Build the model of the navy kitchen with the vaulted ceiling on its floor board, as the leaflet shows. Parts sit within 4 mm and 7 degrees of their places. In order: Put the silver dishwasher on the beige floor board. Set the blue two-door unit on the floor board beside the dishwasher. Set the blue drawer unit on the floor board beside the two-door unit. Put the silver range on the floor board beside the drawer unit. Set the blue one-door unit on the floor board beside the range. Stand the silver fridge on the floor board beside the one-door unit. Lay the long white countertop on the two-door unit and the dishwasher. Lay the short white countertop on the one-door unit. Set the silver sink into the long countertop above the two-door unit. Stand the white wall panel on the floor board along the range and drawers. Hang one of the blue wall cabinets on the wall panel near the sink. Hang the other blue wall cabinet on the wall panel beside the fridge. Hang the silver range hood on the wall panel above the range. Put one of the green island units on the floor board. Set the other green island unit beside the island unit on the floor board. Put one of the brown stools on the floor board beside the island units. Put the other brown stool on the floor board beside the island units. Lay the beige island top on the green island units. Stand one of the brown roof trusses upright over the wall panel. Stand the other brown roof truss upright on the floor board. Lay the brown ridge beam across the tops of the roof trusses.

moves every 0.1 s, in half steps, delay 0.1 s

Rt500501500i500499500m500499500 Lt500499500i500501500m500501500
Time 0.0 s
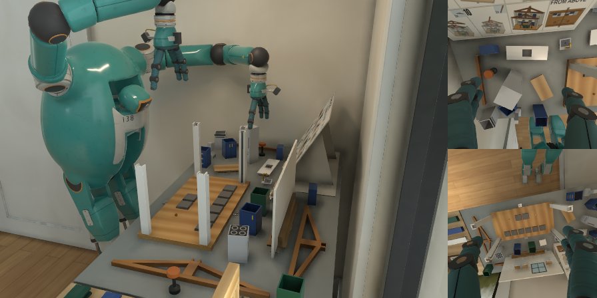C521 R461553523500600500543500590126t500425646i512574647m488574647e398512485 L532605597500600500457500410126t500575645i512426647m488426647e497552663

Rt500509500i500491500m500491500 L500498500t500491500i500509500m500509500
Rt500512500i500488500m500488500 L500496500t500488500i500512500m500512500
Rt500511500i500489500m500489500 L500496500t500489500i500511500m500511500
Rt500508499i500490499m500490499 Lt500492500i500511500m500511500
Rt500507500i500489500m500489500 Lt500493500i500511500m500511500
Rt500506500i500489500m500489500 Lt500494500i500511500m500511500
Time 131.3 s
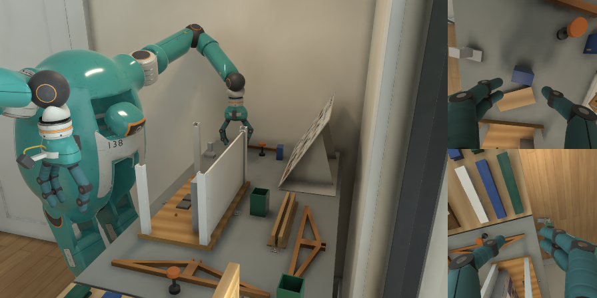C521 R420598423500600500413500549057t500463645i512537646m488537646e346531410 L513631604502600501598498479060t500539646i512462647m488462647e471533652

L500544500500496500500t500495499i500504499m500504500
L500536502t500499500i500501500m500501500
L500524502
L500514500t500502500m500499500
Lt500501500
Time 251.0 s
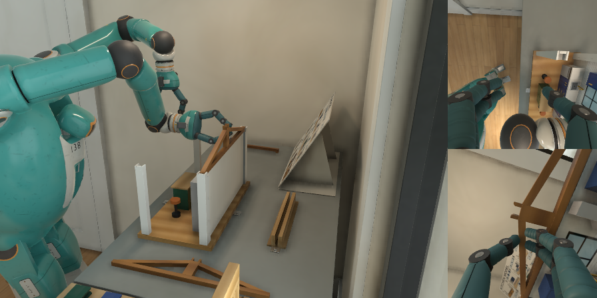C521 R502590518595502467488595471006t500488645i512511646m488510646e439534486 L455588558503600500595498468065t500542646i512459646m488459647e411523620

Rt500516493i500486493m500486494 L500494500
Rt500505498i500495498m500495498 L498470500500500498500
Rt500499500i500501500m500501500 L498454504
Rt500498500i500502500m500502500 L492470521
Rt500497500i500503500m500503500 L484498543
R500498500t500496500i500504500m500504500 L475520566
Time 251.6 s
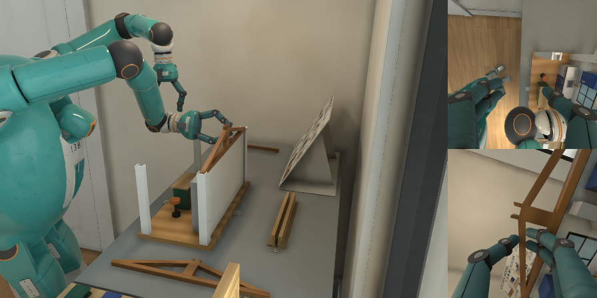C521 R502590518595502467488595471010t500486645i512513647m488512647e439534486 L453581561504600500595497468065t500542646i512459646m488459647e406521623

R498498502t500494500i500506500m500507500 L470534579502500502500
R489498505 L472540576
R477500508 L478540562500500502500
R467500511 L486540539
R463496512 L492538519
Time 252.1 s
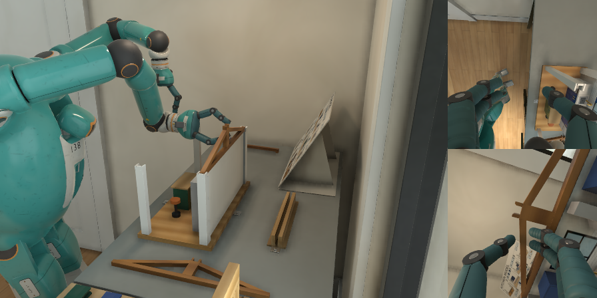C521 R498590519595502467488595471023t500479645i512519647m488519646e438533488 L447591580502600501595498468065t500542646i512459646m488459647e394526635

R475474506500500502500 L497524506
R492450495495502506500
R504426476490506517500
R508420459483510532500
R509432445476512544500
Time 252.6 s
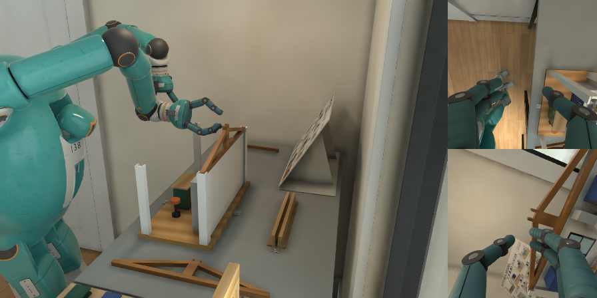C521 R495577517593509465478592466023t500479645i512519647m488520647e436519481 L446595581502600501595498468065t500542646i512459646m488459647e394527635

R506460438473510550500e490434437
R502484436475506554500 Le500494498
R500500434476504556500 L500500500
R497514433478500558500
R490526435480496558500
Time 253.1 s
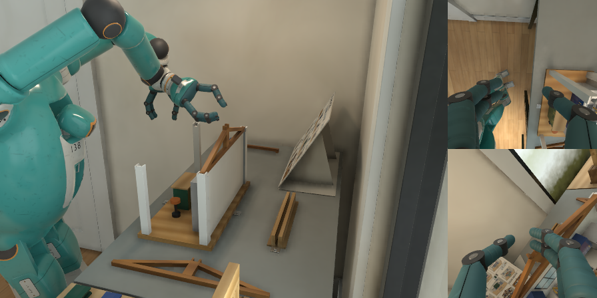C521 R495571500578542453437561451023t500479645i512519647m488520647e435507463 L446595581502600501595498468065t500542646i512459646m488459647e394527635

R486526438484492559500
R484526438486488559500
R482526438490484557500
R478526438492482558500
R474522437497478556500
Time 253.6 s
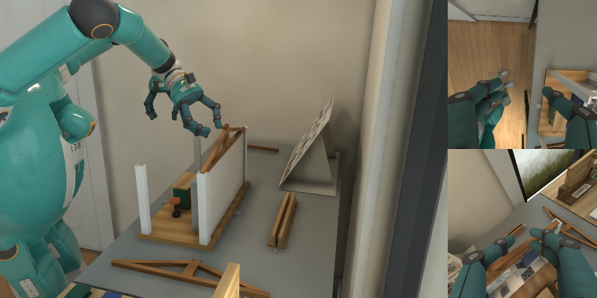C521 R490579483551572453423514438023t500479645i512519647m488520647e436508444 L446595581502600501595498468065t500542646i512459646m488459647e394527635

R472520437501474554500
R470518437507470555500
R470518437511466551500
R468522433516462546500
R468530433518458542500
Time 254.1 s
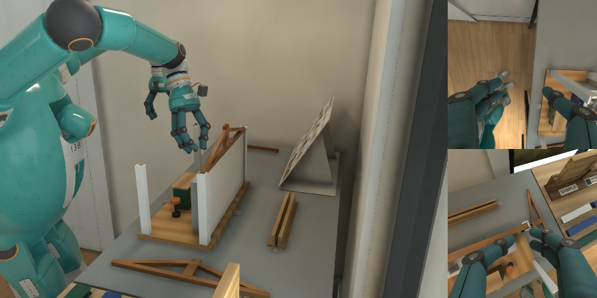C521 R481585466521592468444484418023t500479645i512519647m488520647e432512420 L446595581502600501595498468065t500542646i512459646m488459647e394527635

R469546429523454536500e463534408
R469562427525452531500
R473582431524454522500
R480598442521462512500
R486612456516472506500
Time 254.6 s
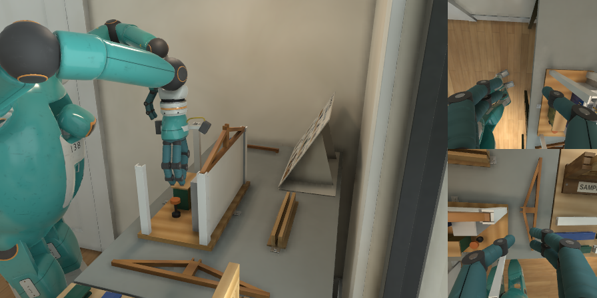C521 R472602448502600493486493401023t500479645i512519647m488520647e422525397 L446595581502600501595498468065t500542646i512459646m488459647e394527635

R493614473510482503500e502544482
R495608487504490500500e518538502
R500594496
R500576500500500500500
R502556500
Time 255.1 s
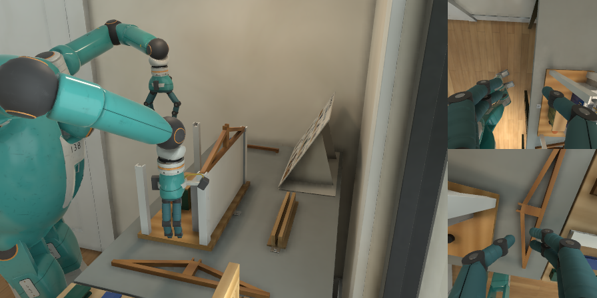C521 R471631443500600499498499400023t500479645i512519647m488520647e426536397 L446595581502600501595498468065t500542646i512459646m488459647e394527635

R500532500
R500514500
hold
hold
R500500500
hold
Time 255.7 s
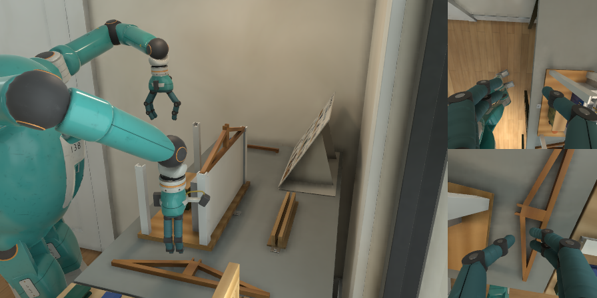C521 R471637443500600500498500400023t500479645i512519647m488520647e427538397 L446595581502600501595498468065t500542646i512459646m488459647e394527635

hold
hold
hold
R500504500
R498508500 L500498500
R498510500
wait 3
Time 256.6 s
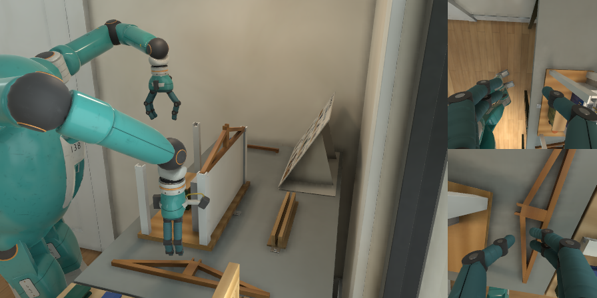C521 R471638443500600500498500400023t500479645i512519647m488520647e427539397 L446595581502600501595498468065t500542646i512459646m488459647e394527635

R500520500
R498538500
R498546500500502502500
R500542502
R500536500
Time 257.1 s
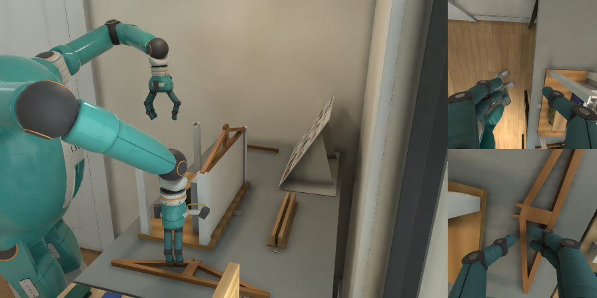C521 R470647443499600500497500400023t500479645i512519647m488520647e430544399 L446595581502600501595498468065t500542646i512459646m488459647e394527635

R500526500
R500514500
hold
hold
hold
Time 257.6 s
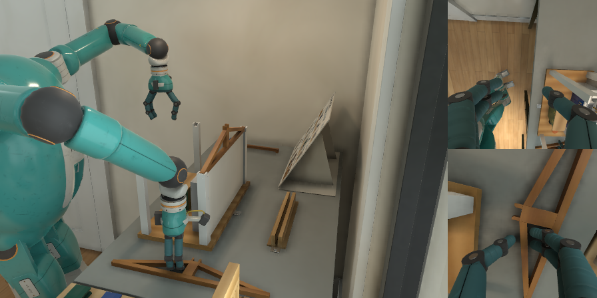C521 R470649443500600500497500400023t500480645i512520646m488520646e430545400 L446595581502600501595498468065t500542646i512459646m488459647e394527635

Rt500503501i500496501m500497501
Ri500496500m500496500
Rt500504500i500495500
Rt500505500i500494500m500495500
Rt500505500m500495500
Ri500495500
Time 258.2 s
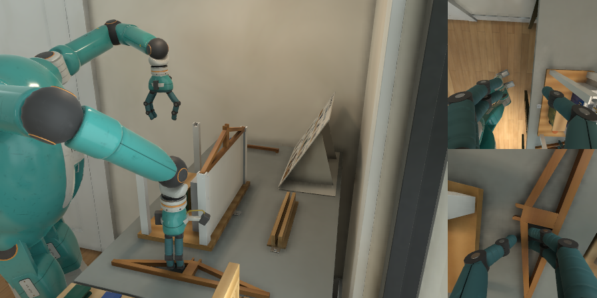C521 R470649444500600500497500400016t500483646i512516647m488516647e430545400 L446595581502600501595498468065t500542646i512459646m488459647e394527635

Rt500505500i500494500m500495500
Rt500505500m500495500
Rt500505500i500495500m500495500
Rt500501500i500499500m500499500
Rt500510496i500493497m500494497
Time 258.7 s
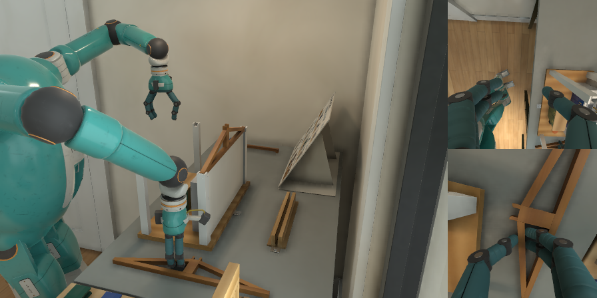C521 R471649444500600501497501400009t500485646i512511647m488511647e430545399 L446595581502600501595498468065t500542646i512459646m488459647e394527635

Rt500518491i500487494m500488494
R499508494t500525487i500482491m500483492
R499484492t500523488e496484500
R499456494e489468493
R500420500e479454486
R496402502e474450483
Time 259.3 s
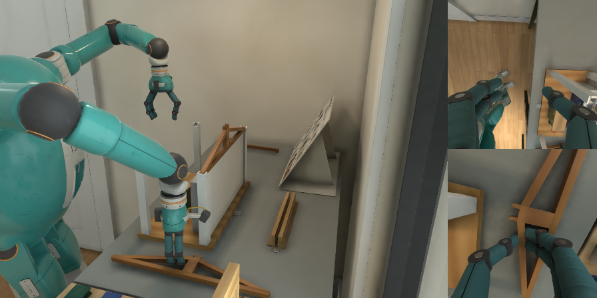C521 R470643443500600500497500400006t500487645i512510646m488510646e428539398 L447595581502600501595498468065t500542646i512459646m488459647e394527635

R500390502e468448483
R500392502e471452487
R501394508498504502500
R502394518496506502500
R505392531492510499500
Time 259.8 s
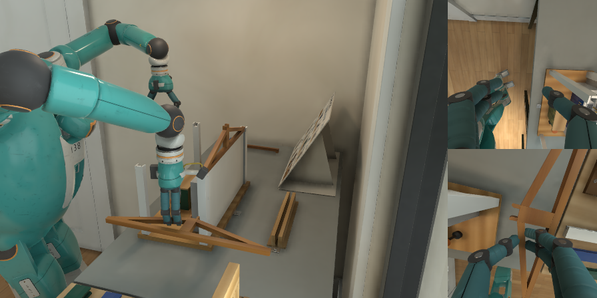C521 R470614444500600499495499400006t500487645i512510646m488510646e421527395 L446595581502600501595498468065t500542646i512459646m488459647e394527635

R506396543486516499500
R509410555482522494500e525450557
R512422565479528490500
R511440571475532484500
R511462571476532480500
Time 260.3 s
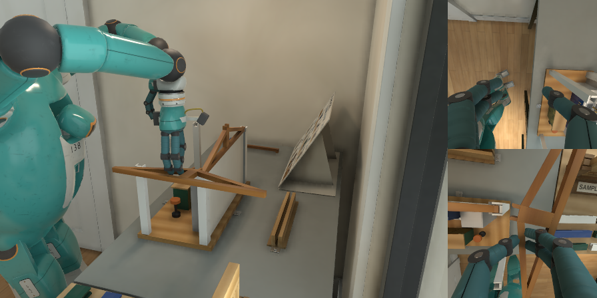C521 R473588458504599484475485404006t500487645i512510646m488510646e428514411 L446595581502600501595498468065t500542646i512459646m488459647e394526635

R511474567478530474500
R510480563481528470500
R508484561483528466500
R508486559487526465500e510474583
R506484557490524463500e504474581
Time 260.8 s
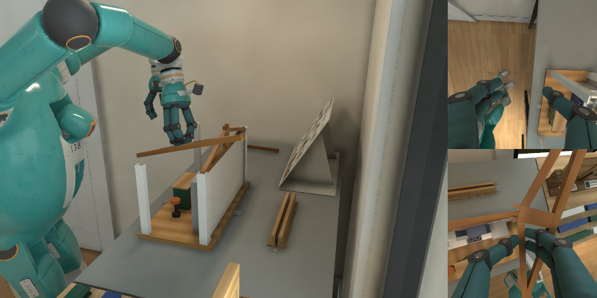C521 R476582475522590462446479419006t500487645i512510646m488510646e434507434 L446595581502600501595498468065t500542646i512459646m488459647e394526635

R505484555494522461500e501478576
R503486553496520459500
R501482552498518458500
R499482552500516456500
R497482552502516456500t500521490m500483492
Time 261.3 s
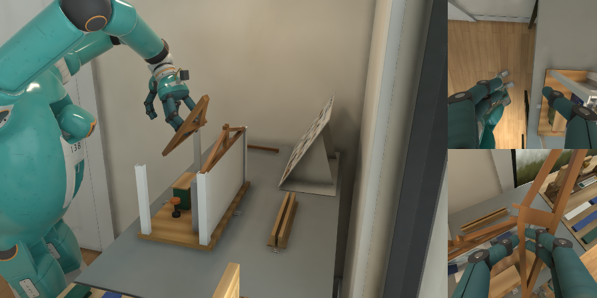C521 R478577489545575451427500432006t500487645i512510646m488510646e433502453 L446595581502600501595498468065t500542646i512459646m488459647e394527635

R493484550506514456500
R491482547508510457500
R489484547510508457500
R489484549512508457500
R487486549514506457500
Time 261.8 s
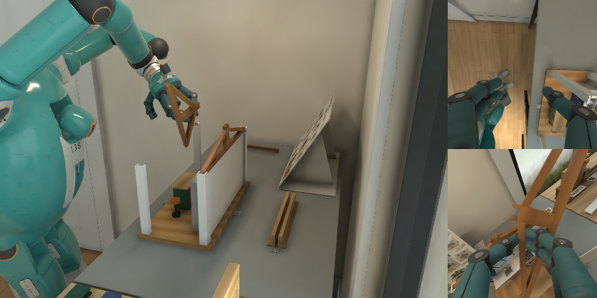C521 R476572503567554450427535441006t500487645i512510646m488510646e429500470 L446595581502600501595498468065t500542646i512459646m488459647e394527635

R483486547514504457500
R479488546516502457500e474500560
R477488546518500458500e470500561
R475492546520496458500e457496566
R476494544522496460500e453498566
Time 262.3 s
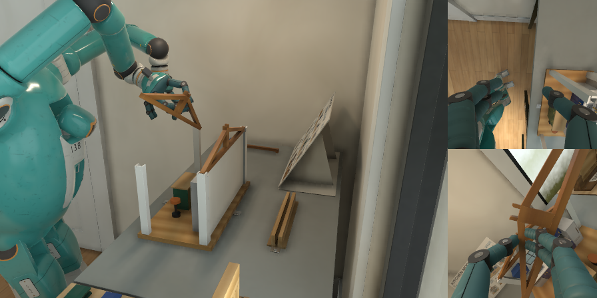C521 R471568516584531455447569451006t500487645i512510646m488510646e421500487 L446595581502600501595498468065t500542646i512459646m488459647e394527635

R472496543524494460500e460508560
R470504543524492462500e460514562
R468512541524490464500e451520570
R468522537523490466500e460532564
R475548528519492474500e480552558
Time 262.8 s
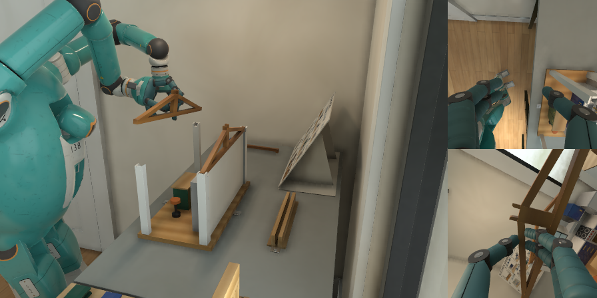C521 R464568527594507466480592466006t500487645i512510646m488510646e409505505 L446595581502600501595498468065t500542646i512459646m488459647e394526635

R486572517512494485500
R495572508
R500550502
R500530500500500500500
R498514500
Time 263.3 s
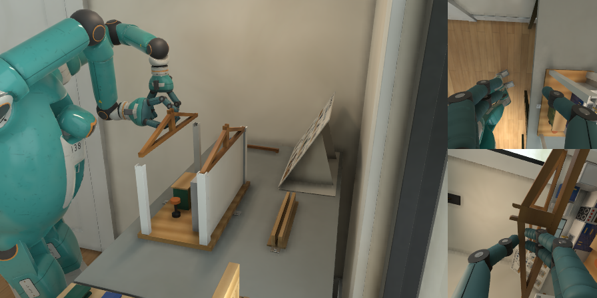C521 R461583531595500469491596472006t500487645i512510646m488510646e410518513 L447595581502600501595498468065t500542646i512459646m488459647e394527635

R500504500
hold
hold
hold
hold
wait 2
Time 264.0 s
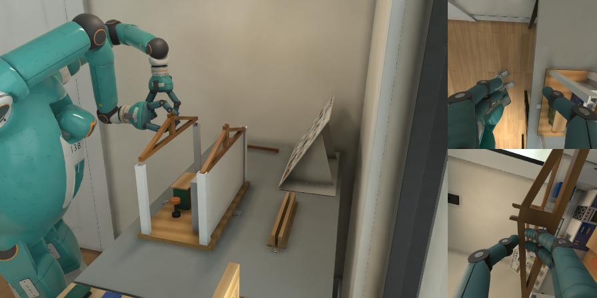C521 R461584531595500469491596472006t500487645i512510646m488510646e410519513 L446595581502600501595498468065t500542646i512459646m488459647e394527635

R504500500
hold
hold
hold
R500504502504500504500m500482491
R502508502507502507500
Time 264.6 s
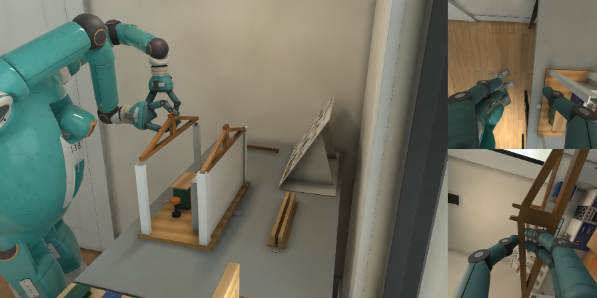C521 R462585531595501469490596473006t500487645i512510646m488510646e411518513 L446595581502600501595498468065t500542646i512459646m488459647e394527635

R502510502
R500510500
R500512500
R500510500
R498508496
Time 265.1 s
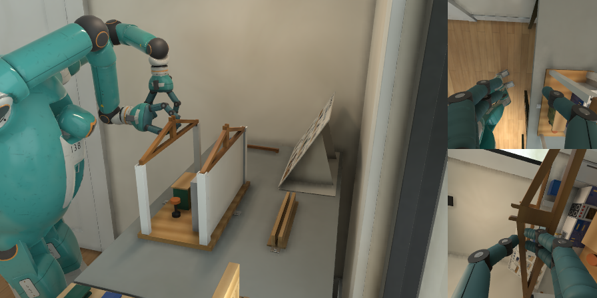C521 R462587531595503468488596475006t500487645i512509646m488510646e412520513 L446595581502600501595498468065t500542646i512459646m488459647e394527635

R497510492
R497512492
R498514496498500504500
R500508500
R500508502
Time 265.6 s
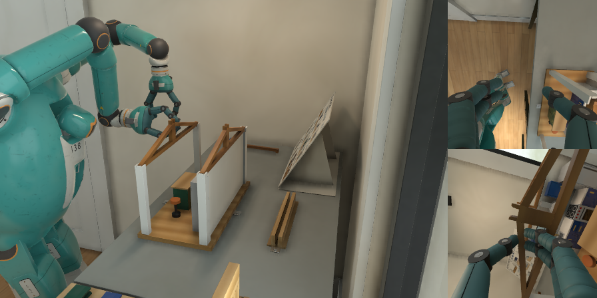C521 R461590530595504468487596474006t500487645i512509646m488509646e412521513 L447595581502600501595498468065t500542646i512459646m488459647e394527635

R500510502498500500500
R502510502
hold
hold
Ri500485493m500485492
hold
